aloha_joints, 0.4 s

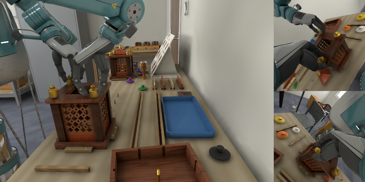R joints 75 -4 -89 40 99 -108 -144, 430 -51 1000, 0 1 -100, -98 -18 0, 27, tips 16 26 125, 24 68 125, 6 68 125. L joints 31 31 -68 135 8 -92 57, 316 60 1000, 0 1 -100, -94 34 1, 27, tips 15 -26 124, 23 -68 125, 6 -68 125. Torso joints 450. Base. Camera 590 -494 1153, -9 94 -34, 100 8 -5
[0.538, 0.538, -1.189, 2.348, 0.144, -1.613, 0.992, 0.28, 0.015, -0.026, 0.124, 0.023, -0.068, 0.125, 0.006, -0.068, 0.125, 1.305, -0.069, -1.562, 0.696, 1.724, -1.888, -2.517, 0.28, 0.016, 0.026, 0.125, 0.024, 0.068, 0.125, 0.006, 0.068, 0.125, 0.450, 0.000, 0.000, 0.000]

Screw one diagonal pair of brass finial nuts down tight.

[0.537, 0.543, -1.192, 2.344, 0.146, -1.601, 0.985, 0.27, 0.015, -0.028, 0.124, 0.023, -0.066, 0.125, 0.006, -0.066, 0.125, 1.304, -0.067, -1.559, 0.698, 1.725, -1.886, -2.509, 0.26, 0.016, 0.029, 0.124, 0.024, 0.066, 0.125, 0.006, 0.066, 0.125, 0.450, 0.000, 0.000, 0.000]
